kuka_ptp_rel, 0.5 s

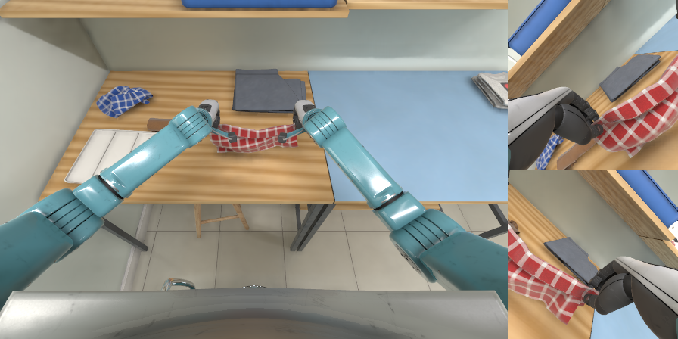R joints 33 14 -36 84 -4 -57 41, 603 -135 922, 28 0 -96, 96 0 28, 1, tips 16 41 122, 22 58 125, 4 56 124. L joints 41 19 -51 83 -1 -59 54, 603 119 923, 27 0 -96, -96 0 -27, 0, tips 16 -41 123, 21 -55 125, 4 -56 124. Torso joints 399. Base. Head 0 57. Camera 110 0 1442, 54 0 -84, 0 -100 0

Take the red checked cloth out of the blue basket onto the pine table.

R: PTP_REL {A1 -5.30, A2 1.43, A3 -0.70, A4 4.04, A5 0.19, A6 -2.55, A7 0.82}
R: GRIP(0.0)
L: PTP_REL {A1 -5.01, A2 1.73, A3 -0.83, A4 4.17, A5 -0.09, A6 -2.31, A7 1.26}
